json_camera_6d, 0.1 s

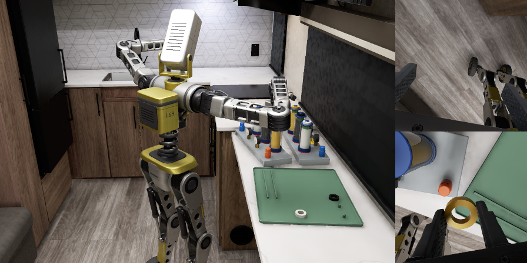R 360 -18 1763, 2 93 38, 62 29 -73, 39. L -128 -306 2243, 1 92 38, 68 27 -69, 110. Base. Camera 862, -1 -93 -38
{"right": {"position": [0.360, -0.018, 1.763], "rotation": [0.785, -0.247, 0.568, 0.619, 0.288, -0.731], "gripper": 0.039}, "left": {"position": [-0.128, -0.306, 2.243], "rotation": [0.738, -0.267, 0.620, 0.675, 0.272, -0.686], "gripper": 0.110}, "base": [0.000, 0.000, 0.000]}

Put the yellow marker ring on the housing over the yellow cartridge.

{"right": {"position": [0.372, -0.053, 1.802], "rotation": [0.699, -0.281, 0.657, 0.715, 0.254, -0.652], "gripper": 0.029}, "left": {"position": [-0.128, -0.306, 2.243], "rotation": [0.738, -0.267, 0.620, 0.675, 0.271, -0.686], "gripper": 0.110}, "base": [0.000, 0.000, 0.000]}
